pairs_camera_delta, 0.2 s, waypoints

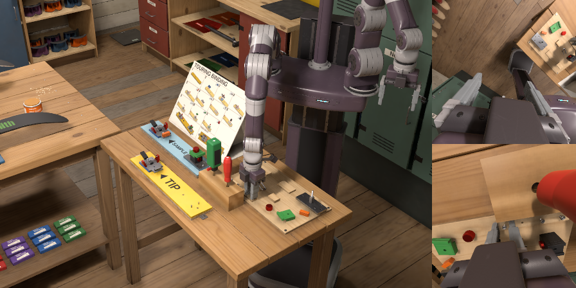R 132 184 2133, 0 84 55, -59 -44 68, 23. L 597 -135 1885, 0 84 55, -92 -21 33, 94. Base. Camera 1346, 0 -84 -55

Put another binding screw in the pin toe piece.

R: position x=+0 y=+0 z=+0 rotation rx=-0.1 ry=+0.3 rz=+0.7 grip=-23 | L: position x=-1 y=+0 z=+0 rotation rx=-0.1 ry=-0.1 rz=+0.2 | base forward=+1 left=+0 turn_left=+0.0
